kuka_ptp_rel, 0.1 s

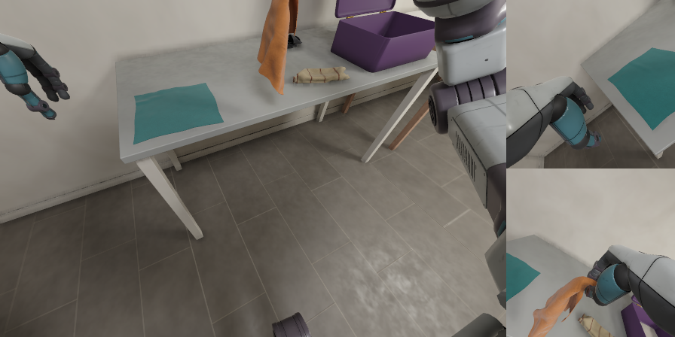R joints 107 51 -21 115 55 -101 32, 746 -333 1140, 32 2 -95, 95 4 32, 0, tips 23 52 151, 30 71 155, 6 68 152. L joints 95 41 -27 111 48 -104 32, 792 259 935, 1 1 -100, -100 6 -1, 56, tips 21 -20 153, 30 -96 155, 5 -96 155. Torso joints 233. Base. Head -22 52. Camera 262 -28 1171, 57 -23 -79, -38 -93 0

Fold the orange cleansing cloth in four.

R: PTP_REL {A1 1.36, A2 -1.45, A3 -1.27, A4 -2.47, A5 -1.18, A6 0.55, A7 -0.95}
L: GRIP(55.9)
